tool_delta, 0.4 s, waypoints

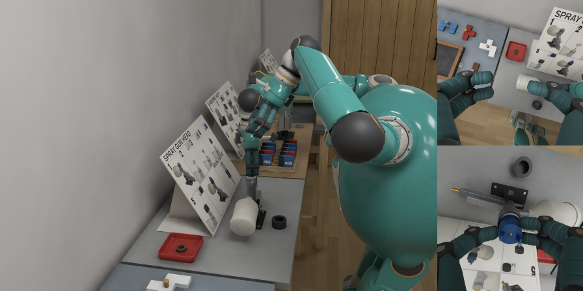R 74 565 1180, -1 100 -4, 1 -4 -100, 25, tips 0 -23 129, 12 19 131, -12 19 131. L 61 351 975, -57 82 3, 3 -1 100, 42, tips 0 31 129, 12 -29 130, -12 -29 130. Base. Camera 739, -2 37 93, 100 5 0

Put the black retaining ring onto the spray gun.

R506504463500500500528t500487504i500516503m500516503 L500500500500500500499t500501500i500501500m500500500 B500500500
